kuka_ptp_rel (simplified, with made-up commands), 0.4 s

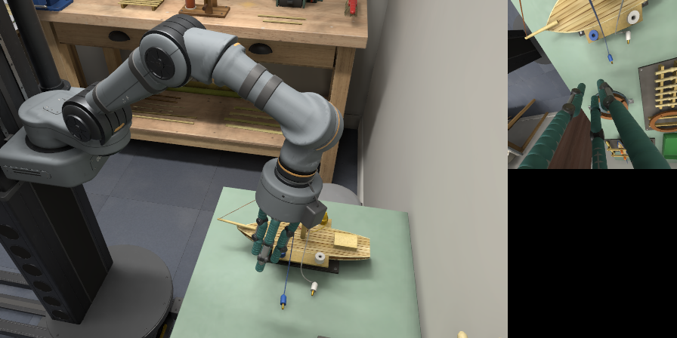R joints 19 -3 43 71 -37 90 30, 582 -212 160, -20 -13 -97, 91 35 -23, 29. Torso joints 706. Base. Camera 650 -666 801, -14 73 -67, 98 19 0

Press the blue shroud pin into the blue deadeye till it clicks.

PTP_REL {A1 0.58, A2 3.23, A3 4.58, A4 3.48, A5 12.62, A6 -16.48, A7 14.57}
